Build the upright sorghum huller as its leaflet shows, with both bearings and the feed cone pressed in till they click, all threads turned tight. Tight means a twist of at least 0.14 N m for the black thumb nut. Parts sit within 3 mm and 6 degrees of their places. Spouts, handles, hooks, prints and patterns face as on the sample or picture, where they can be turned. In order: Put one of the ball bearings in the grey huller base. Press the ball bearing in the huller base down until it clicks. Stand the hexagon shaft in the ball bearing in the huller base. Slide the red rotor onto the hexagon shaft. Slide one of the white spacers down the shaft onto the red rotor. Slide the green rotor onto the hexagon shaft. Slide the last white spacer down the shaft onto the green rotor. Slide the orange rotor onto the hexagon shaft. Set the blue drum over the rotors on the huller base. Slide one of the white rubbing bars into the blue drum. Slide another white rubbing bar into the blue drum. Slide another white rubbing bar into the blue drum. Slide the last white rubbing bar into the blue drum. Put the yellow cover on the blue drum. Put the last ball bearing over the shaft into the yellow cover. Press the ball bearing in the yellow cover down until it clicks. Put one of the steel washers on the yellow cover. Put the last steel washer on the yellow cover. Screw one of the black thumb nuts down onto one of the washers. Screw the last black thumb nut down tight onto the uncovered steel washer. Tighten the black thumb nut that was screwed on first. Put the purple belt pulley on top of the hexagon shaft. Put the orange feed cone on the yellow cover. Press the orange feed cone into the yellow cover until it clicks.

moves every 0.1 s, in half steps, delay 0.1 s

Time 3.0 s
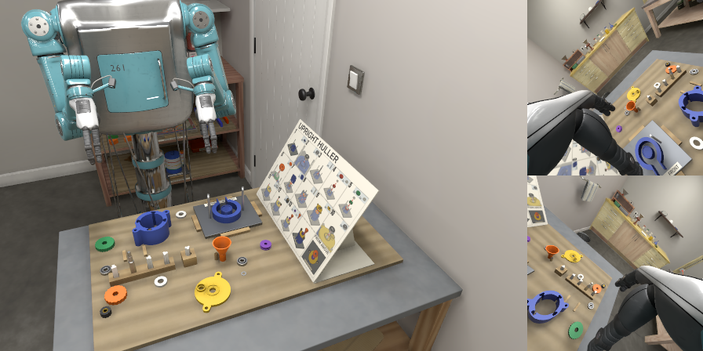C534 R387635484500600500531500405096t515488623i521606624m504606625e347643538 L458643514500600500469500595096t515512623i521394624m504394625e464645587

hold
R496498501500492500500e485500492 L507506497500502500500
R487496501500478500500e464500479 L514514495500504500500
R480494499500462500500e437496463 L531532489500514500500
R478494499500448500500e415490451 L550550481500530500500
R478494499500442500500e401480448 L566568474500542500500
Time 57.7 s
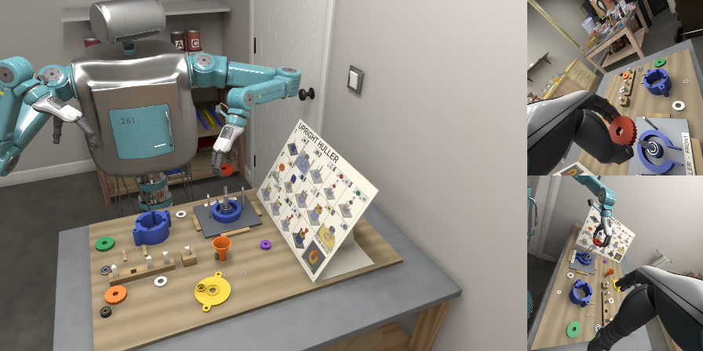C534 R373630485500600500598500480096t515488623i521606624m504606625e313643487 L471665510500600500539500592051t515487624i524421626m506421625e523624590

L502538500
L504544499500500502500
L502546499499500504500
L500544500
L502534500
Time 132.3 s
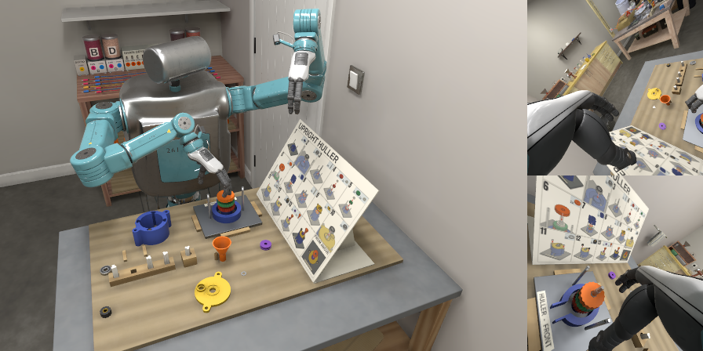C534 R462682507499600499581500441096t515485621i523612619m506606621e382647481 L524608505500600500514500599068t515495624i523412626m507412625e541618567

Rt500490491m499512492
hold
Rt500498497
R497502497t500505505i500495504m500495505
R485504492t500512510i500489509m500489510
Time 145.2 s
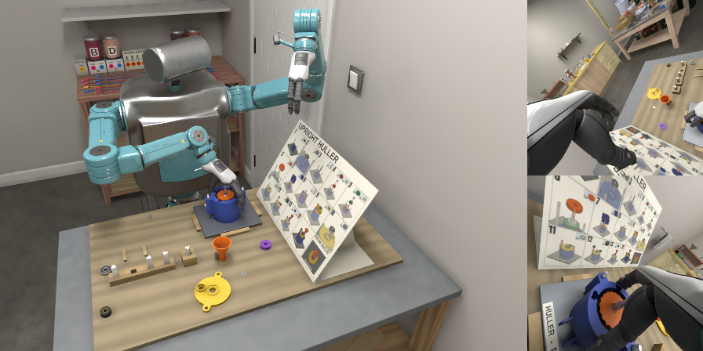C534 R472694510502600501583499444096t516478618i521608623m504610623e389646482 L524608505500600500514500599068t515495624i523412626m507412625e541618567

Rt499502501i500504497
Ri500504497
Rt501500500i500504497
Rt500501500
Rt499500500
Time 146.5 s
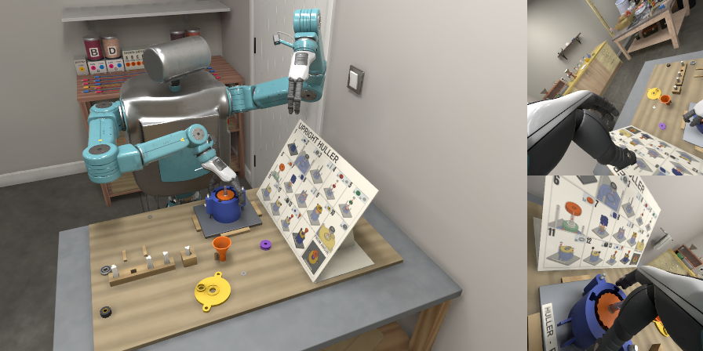C534 R472691510502600501583499444096t515482619i521608623m504613622e389645482 L524608505500600500514500599068t515495624i523412626m507412625e541618567

R470454470i500504497
R471464473i500504497
R480476479
R490486489
R497494495
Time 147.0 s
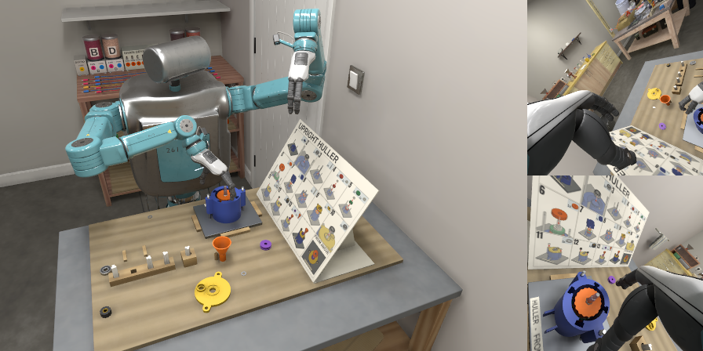C534 R465681503502600501583499444096t515482619i521608623m504613622e380639481 L524608505500600500514500599068t515495624i523412626m507412625e541618567

Ri501504497
Ri501504497
hold
Ri500506497
Ri499505497m500493501
Rt500502502i497502499m500467498
Rt500504503i496498500m501444480
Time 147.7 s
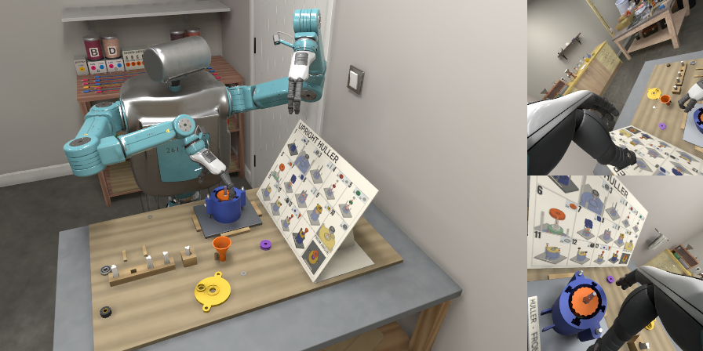C534 R465681503502600501583499444096t515482620i520609623m504608622e380639480 L524608505500600500514500599068t515495624i523412626m507412625e541618567

Rt500506503i496497501m502443459
Rm502466460
hold
hold
Ri499500500m501499494
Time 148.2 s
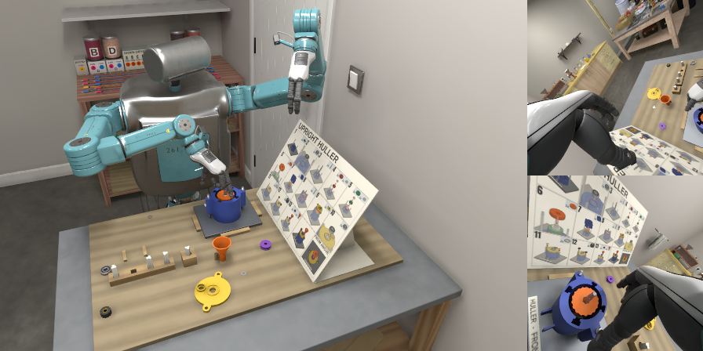C534 R465681503502600501583499444072t515488623i516605624m506545579e380639480 L524608505500600500514500599068t515495624i523412626m507412625e541618567

R498500500t500508502i499498501
R490502491t500513502i499492502
R478504479500498500500t500516501i500489501
R457508457500486500500t500512500i500487501
R438512438500476500500t500509500i500489500
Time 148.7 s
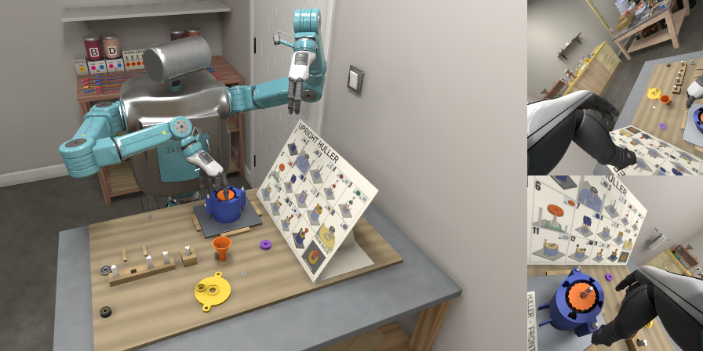C534 R462681500501600501584499445052t515502625i515595626m507544574e376639480 L524608505500600500514500599068t515495624i523412626m507412625e541618567

R424514423500466502500t500511500i500489500
R417516417500458502500t500513500i500489500e380518513
R415516414500454500500t500511500i500489500e384516522
R416516413500452500500t500509500i500489500
R416516413498452500500t500509500i500488500
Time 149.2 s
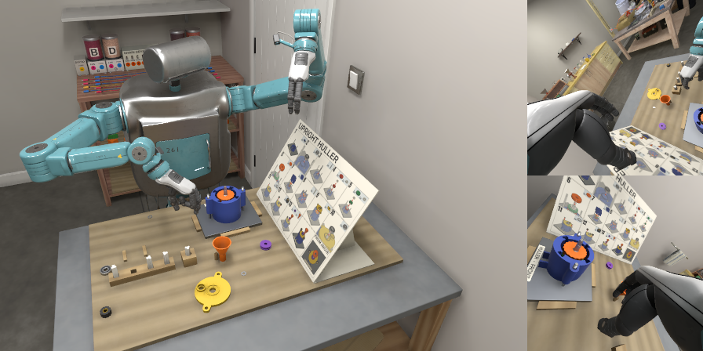C534 R441685480501600501597499477028t515518625i515578626m507544574e348644482 L524608505500600500514500599068t515495624i523412626m507412625e541618567

R415516414498452501500t500501499i500496499
R415518414498452501500t500510497i501488497m500500498
R415516414500452502500t500503500i500497500m499500500
R415516414498452500500t500505499i500494499m500499500
R417516417498454500500t501512497i502488497m500500498
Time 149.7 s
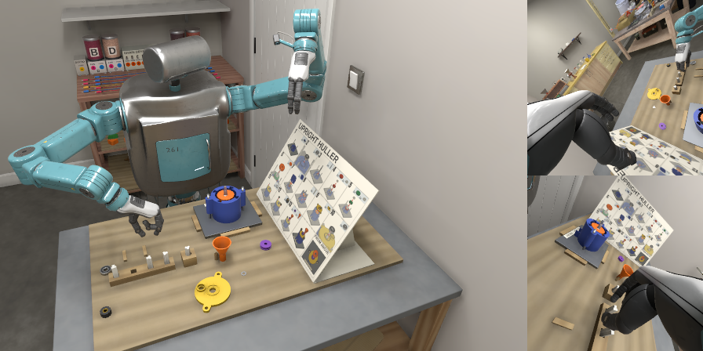C534 R419689457500600501598499519012t515527624i516566625m506544573e336650487 L524608505500600500514500599068t515495624i523412626m507412625e541618567

R420518422498458501500t500499500i500501500m500500501
R429516428498466501500t500505499i500496499m500500499e537494484
R447516445498478501500t499493502i498509502m500500502
R467516466
R483516484499496504500i499506502
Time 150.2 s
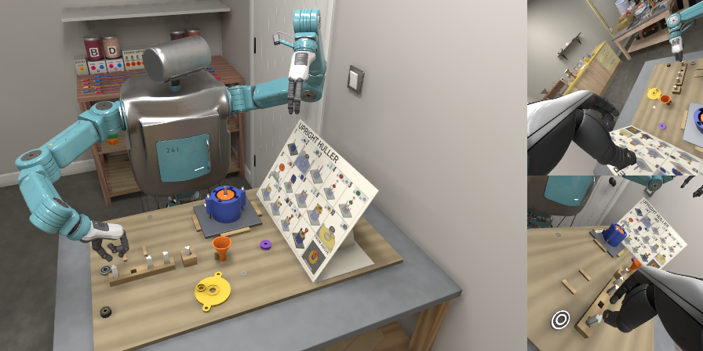C534 R401694440502600500589498546008t515530623i515563624m506544574e342651484 L524608505500600500514500599068t515495624i523412626m507412625e541618567

R494510492
R500506498
hold
hold
hold
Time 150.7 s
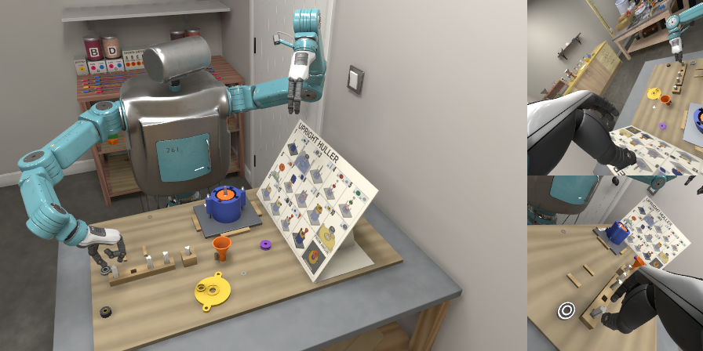C534 R399696438500600500589500546014t515527624i515567626m506544574e344652483 L524608505500600500514500599068t515495624i523412626m507412625e541618567

hold
R500508500500498500500
R500516502500496500500
R500522502500496500500
R500524502500496500500
R500520500
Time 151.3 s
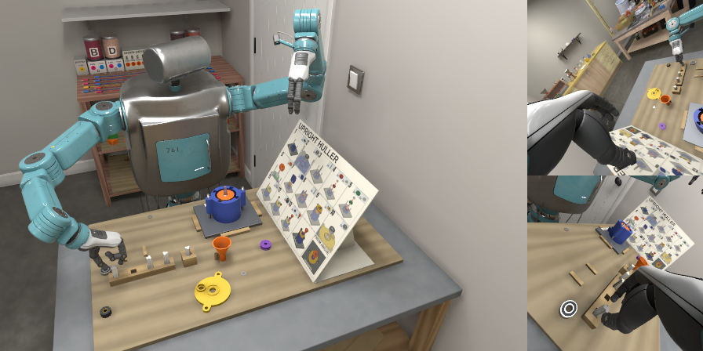C534 R399699438500600500587500549014t515527624i515567626m506544574e344653483 L524608505500600500514500599068t515495624i523412626m507412625e541618567

R500512500
hold
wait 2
Rt500505501i500494500
hold
Rt501505500i501493500
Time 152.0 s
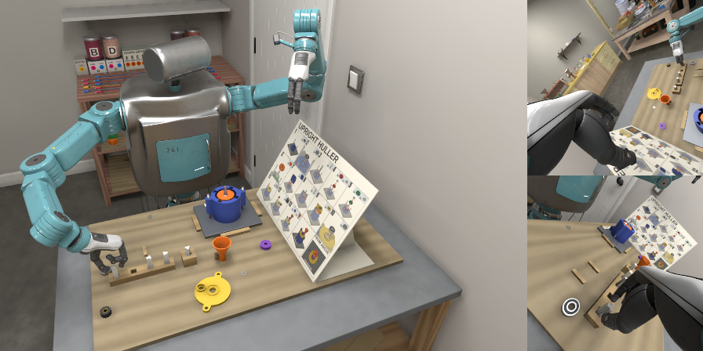C534 R399701438500600500587500549013t515527624i515566626m506544574e344654483 L524608505500600500514500599068t515495624i523412626m507412625e541618567

Rt500506500i501493500
Rt500506500i501494500
Rt500503500i501495500
Rt501504498i501495498m500500499
Rt501508497i501491496m500500497
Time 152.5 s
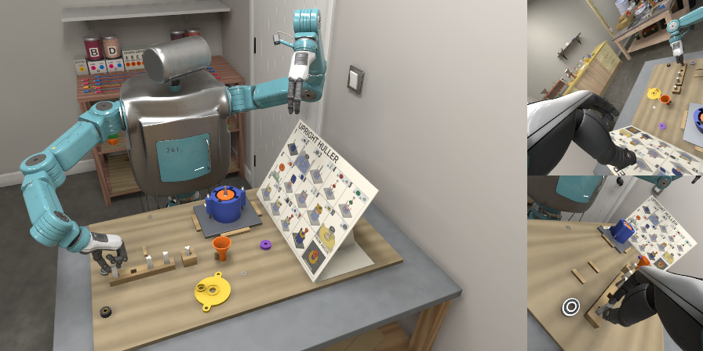C534 R399701438500600500587500549003t515533625i516559627m506544574e344654483 L524608505500600500514500599068t515495624i523412626m507412625e541618567

Rt501511496i501489495
Rm500500497
Rt501511497i502489497m500500497
Rm500500497
Rm500500497
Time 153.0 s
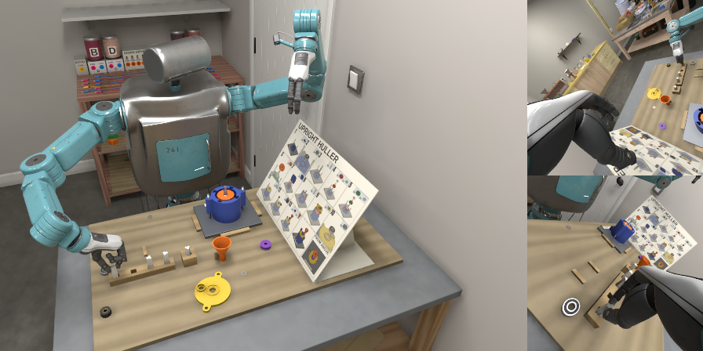C534 R399701438500600500587500549002t515534624i516558626m507544570e344654483 L524608505500600500514500599068t515495624i523412626m507412625e541618567

hold
Rm500500497
R500498500
R500488500m500500497
R500476500
R500466500m500500497
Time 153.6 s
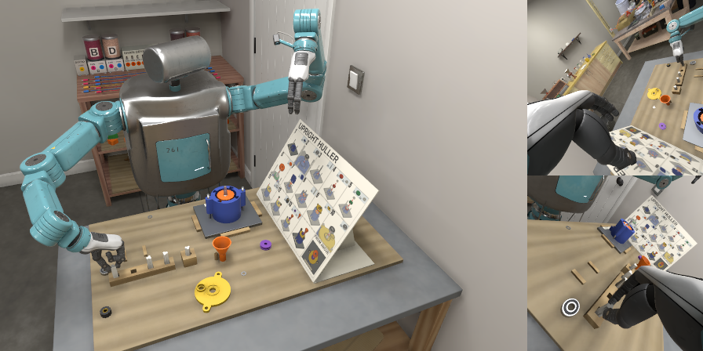C534 R399700438500600500587500549002t515534625i516557626m507544566e344654483 L524608505500600500514500599068t515495624i523412626m507412625e541618567

R502460500
R507456506
R517452514500498500500
R541454534500494500500e500478498
R565460554500488500500
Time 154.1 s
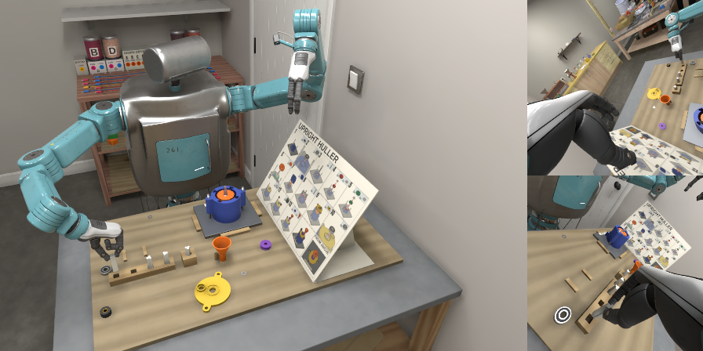C534 R401690440500600500587500550002t515534625i516557626m507544563e344650483 L524608505500600500514500599068t515495624i523412626m507412625e541618567

R581468568500482500500
R587474574500478500500
R587478574500478500500
R587478574500478500500e550488489
R587478574500478500500e556484490
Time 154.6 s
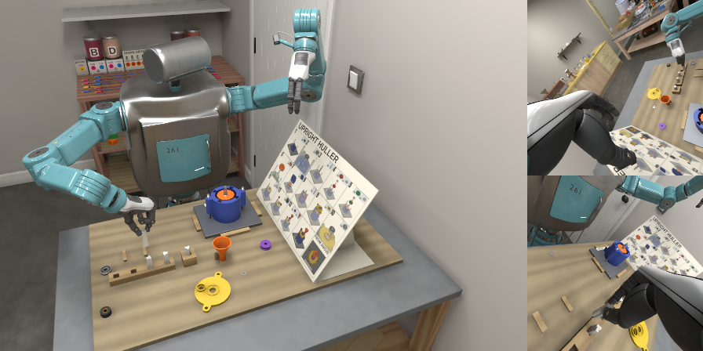C534 R421682456500600499578501563002t515534625i516557626m507544563e351647481 L524608505500600500514500599068t515495624i523412626m507412625e541618567

R587480576500476500500e563488492
R587480574500476500500e573490494
R589478574500478500500t502511496m500501500e579488498
R587478574500478500500e582486503
R587480574500478500500e586484508
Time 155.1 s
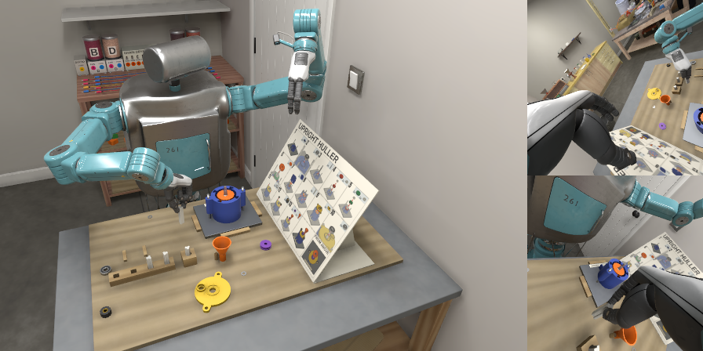C534 R444676476499600498563502577002t515534624i516557626m507544563e368644479 L524608505500600500514500599068t515495624i523412626m507412625e541618567

R587478574500478500500e591482515
R587478574500478500500e595482522
R587480574500478500500e598482531
R586484573500478498500e596484537
R577496565500484498500e584490538
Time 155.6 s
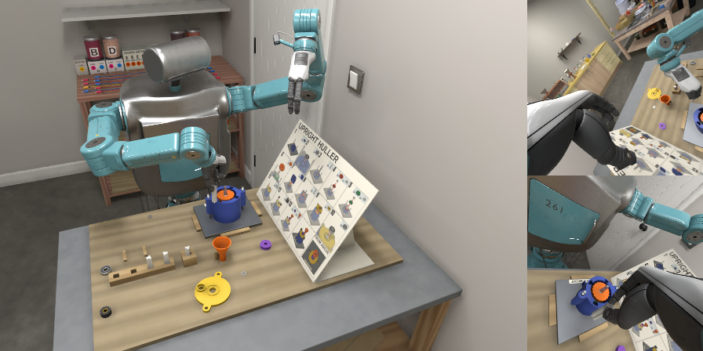C534 R467670495499600498546502589002t516534624i516557626m507545563e393639484 L524608505500600500514500599068t515495624i523412626m507412625e541618567

R562510551498492500500e562492533
R538524531498496500500e530492519
R515530514e507494506
R504524501e496496499
R500514498e492496498
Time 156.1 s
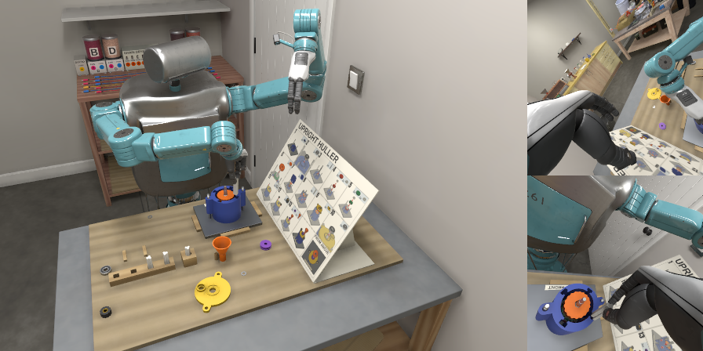C534 R481674506499600497539503592002t516534624i516557626m507545563e407637491 L524608505500600500514500599068t515495624i523412626m507412625e541618567

R500506500
hold
hold
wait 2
R498502500505502497500
R499504498514504495500
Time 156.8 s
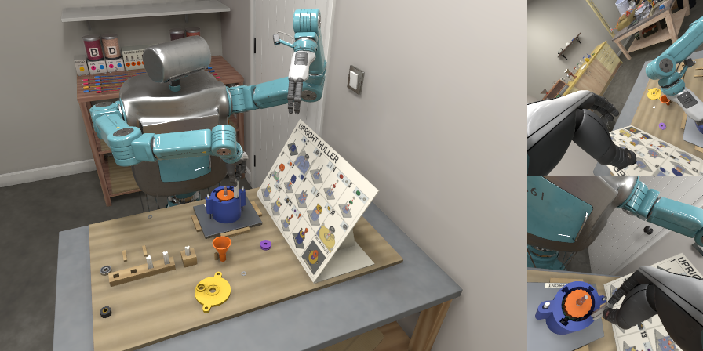C534 R481675506499600498539503592002t516534624i516557626m507545563e406636490 L524608505500600500514500599068t515495624i523412626m507412625e541618567

R497506497515504495500
R498506500
R500506502
R502506500
R500508498
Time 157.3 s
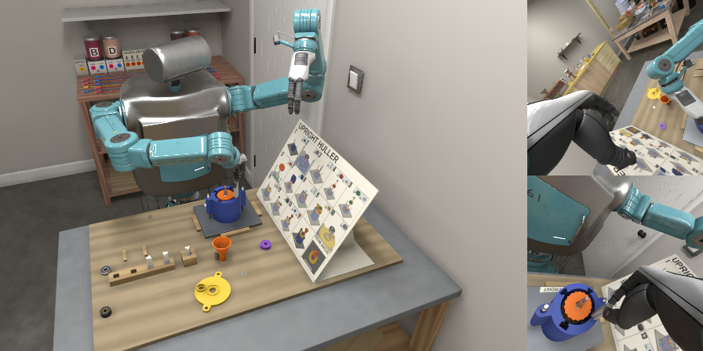C534 R481677506502600505541494591002t516534624i516557626m507545563e404640489 L524608505500600500514500599068t515495624i523412626m507412625e541618567

R500510500
R500510500
R500510500
R500512500
R500512500
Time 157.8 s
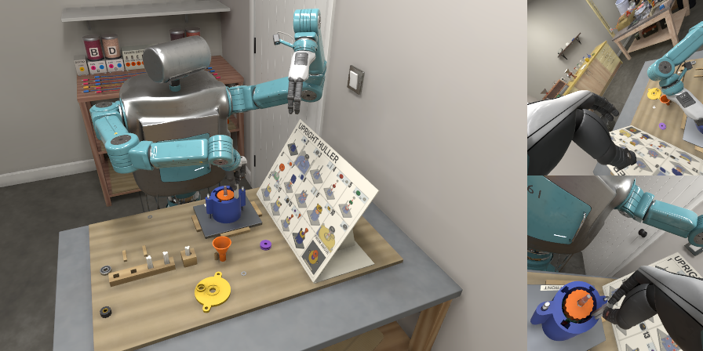C534 R481679506502600505541494591002t516534624i516557626m507545563e404641489 L524608505500600500514500599068t515495624i523412626m507412625e541618567

R500512500
R500512500
R500512500
R500512500
R500512500
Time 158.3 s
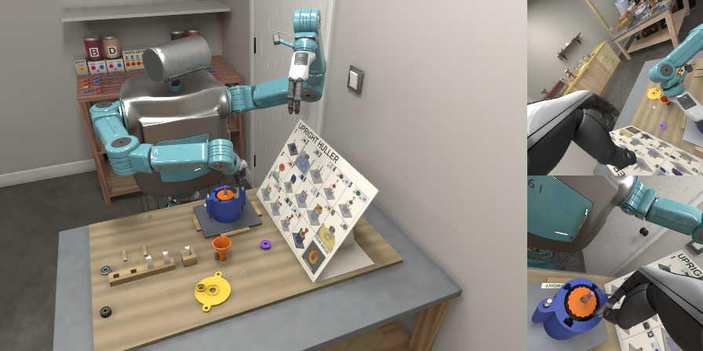C534 R481682506502600505541494591002t516534624i516557626m507545563e404643489 L524608505500600500514500599068t515495624i523412626m507412625e541618567

R500512500
R500510500
R500510500
R500512500t502510498i501488496
R500512500
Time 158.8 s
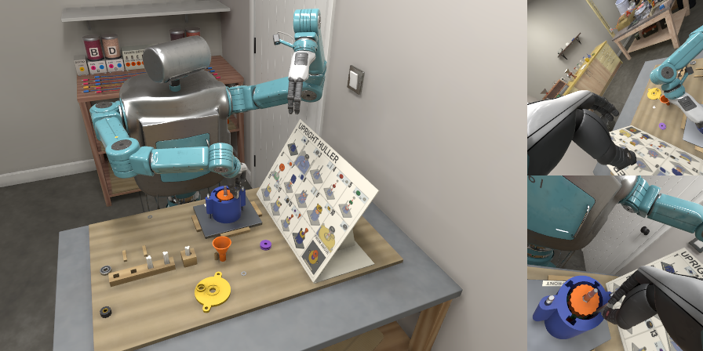C534 R481685506502600505541494591002t516534624i516557626m507545563e404645488 L524608505500600500514500599068t515495624i523412626m507412625e541618567

R500512500
R500510500
Re498496500
R500502500
hold
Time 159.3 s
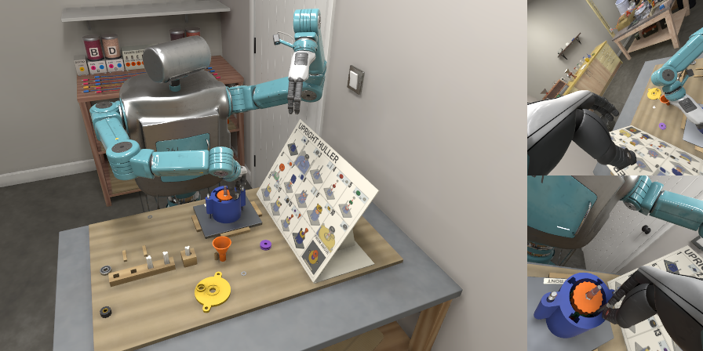C534 R481688506502600505541494591003t516533625i516557626m507545563e404646488 L524608505500600500514500599068t515495624i523412626m507412625e541618567

hold
Rt501505498i501494498
Rt500499500i500499500
Ri500501500
Rt500498500i500502500
Rt500498500i500502499
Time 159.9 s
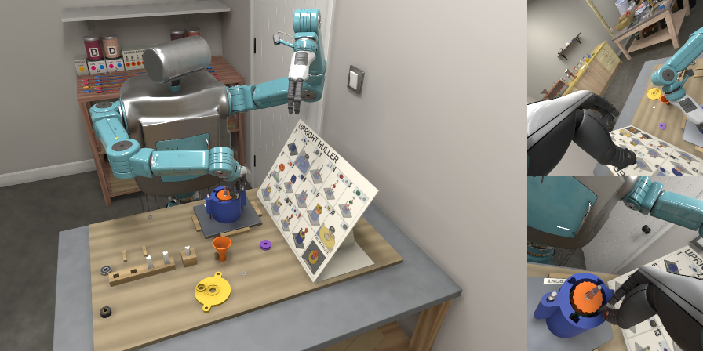C534 R481688506502600505541494591004t516532625i516558626m507545563e404645488 L524608505500600500514500599068t515495624i523412626m507412625e541618567

Rt500497500i500502499
Rt500491500i499509500m500498503
Rt499490500i499508500m500498505
Rt499491500m500499508
Rt499494500i500501500
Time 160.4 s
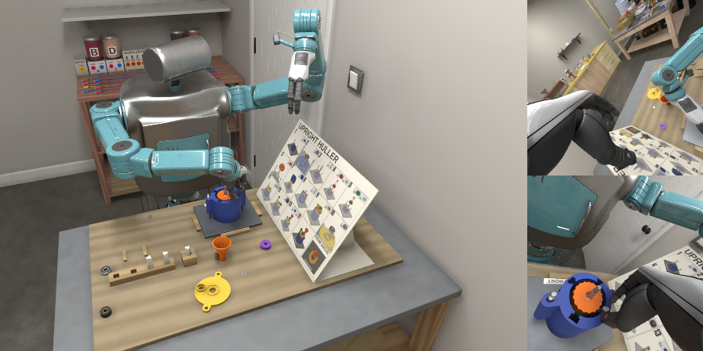C534 R481688506502600505541494591013t516526624i515566626m507543566e404645488 L524608505500600500514500599068t515495624i523412626m507412625e541618567

Rt499496500m500500504
hold
Rt499499500m499500502
Rm499500502
R498494500
R499480498t499501501m500501502
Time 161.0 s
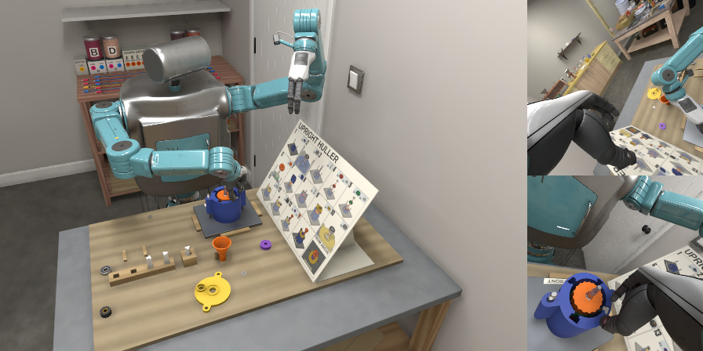C534 R481688506502600505541494591018t515522624i515568626m506543573e404645488 L524608505500600500514500599068t515495624i523412626m507412625e541618567

R489472487502506500500t500503501m500501501
R472476469500518500500t501505500
R459486456500536500500
R456496451500550500500e407488466
R456506451500558502500t500501500e404486471
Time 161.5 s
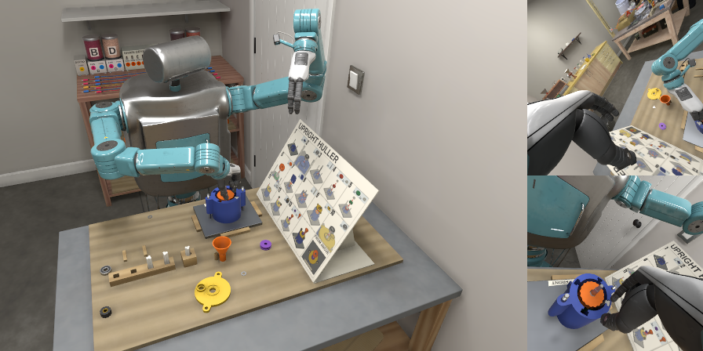C534 R475683499503600505557494582015t515526624i515568626m506544574e395643484 L524608505500600500514500599068t515495624i523412626m507412625e541618567

R456512453498562501500e407486478
R458512453498562501500e409482487
R458512453500562500500
R458512453500562500500
R458514453500562502500
